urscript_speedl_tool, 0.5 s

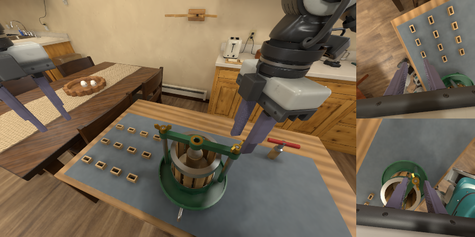R 153 235 191, 0 100 0, 11 0 -99, 42. L -321 214 236, 0 100 0, 57 0 82, 42. Base. Head 2 41. Camera 526, 0 66 75, 100 0 0

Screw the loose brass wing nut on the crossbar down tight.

speedl(in_tool([0.000, 0.000, 0.039, 0.00, 0.00, 0.00]), a=5) # right
rq_move(172) # right
speedl(in_tool([0.000, 0.000, 0.000, 0.00, 0.00, 0.00]), a=5) # left
rq_move(172) # left
set_base([0.000, 0.000, 0.000])
set_head([0.00, 0.00])
